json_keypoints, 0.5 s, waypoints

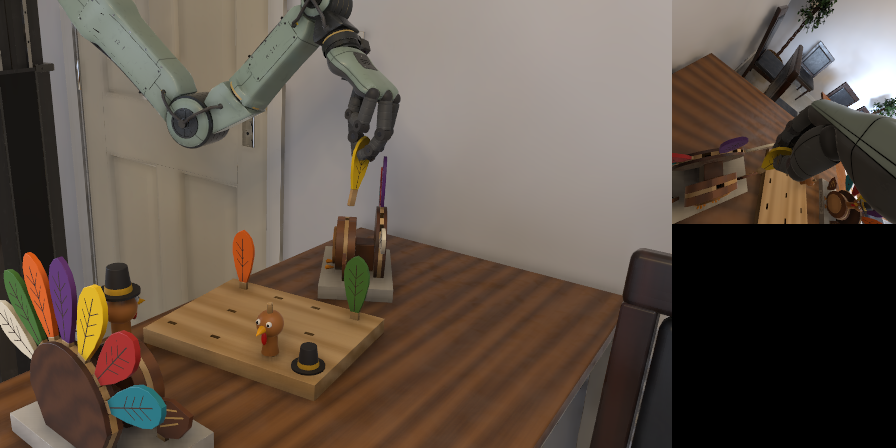R 720 -141 258, -9 -14 -99, 85 -53 0, 1, tips 20 45 148, 31 64 150, 9 65 149, -14 52 67. Camera 925 -1183 477, -22 92 -32, 97 24 4
{"arm": {"points": [730.7, -124.2, 376.0, 710.9, -135.6, 257.7, 728.5, -146.4, 257.6], "thumb": [19.6, 44.8, 148.3], "index": [31.2, 64.0, 149.6], "middle": [8.7, 65.1, 149.1], "ring": [-13.8, 51.9, 67.5]}}

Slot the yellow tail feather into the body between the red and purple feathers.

{"arm": {"points": [728.1, -47.3, 387.1, 716.2, -75.0, 270.5, 735.8, -78.9, 271.1], "thumb": [22.6, 62.8, 142.3], "index": [29.0, 55.3, 146.1], "middle": [7.7, 57.1, 146.1], "ring": [-13.8, 52.0, 67.5]}}
